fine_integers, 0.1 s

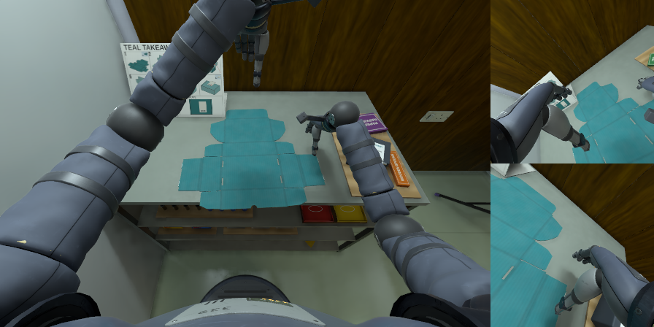R 627 -247 887, -6 1 -100, 100 -3 -6, 96, tips 15 -12 123, 21 106 124, 4 106 125, -13 107 122, -28 104 102. L 610 -27 1173, 0 0 -100, -100 0 0, 96, tips 15 12 123, 21 -106 124, 4 -106 125, -13 -107 122, -28 -104 102. Base. Head 0 54. Camera 123 0 1438, 59 0 -81, 0 -100 0
62653,-24655,88707,-22233,-21506,640,9600,1495,-1205,12306,2111,10567,12423,395,10634,12532,-1254,10671,12162,-2815,10437,10222,60990,-2672,117319,22223,-22204,-24,9600,1511,1199,12309,2107,-10568,12423,401,-10622,12529,-1251,-10688,12155,-2812,-10439,10220,0,0,0,0,9430

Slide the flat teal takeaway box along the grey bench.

62537,-23883,88837,-21829,-21716,895,9600,1492,-1200,12307,2112,10562,12425,393,10631,12533,-1256,10666,12164,-2816,10434,10224,60998,-2703,117340,22220,-22203,-20,9600,1511,1199,12309,2107,-10568,12423,401,-10622,12529,-1251,-10688,12155,-2812,-10439,10221,1,0,-1,-2,9429
